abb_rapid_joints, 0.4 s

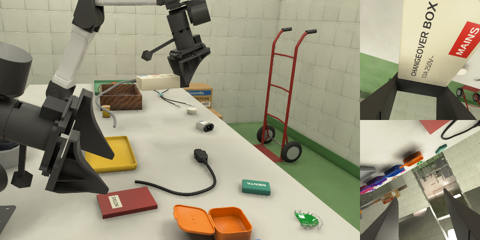R joints -21 -75 161 28 68 8, 270 -305 121, 93 5 -37, 6 96 28, 75. L joints 14 25 63 73 98 28, 467 204 169, 35 6 -94, -26 96 -4, 60. Camera 316 -776 358, 14 94 -31, 99 -14 4
T_ROB_R: MoveAbsJ [-20.8,-75.1,160.6,27.9,68.0,8.4], vmax, fine, tool0;
T_ROB_R: g_MoveTo 75.0;
T_ROB_L: MoveAbsJ [13.6,25.1,62.6,73.1,97.8,27.9], vmax, fine, tool0;
T_ROB_L: g_MoveTo 59.7;

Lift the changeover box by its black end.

T_ROB_L: MoveAbsJ [9.3,20.1,69.2,72.4,102.7,47.3], vmax, fine, tool0;
T_ROB_L: g_MoveTo 49.7;
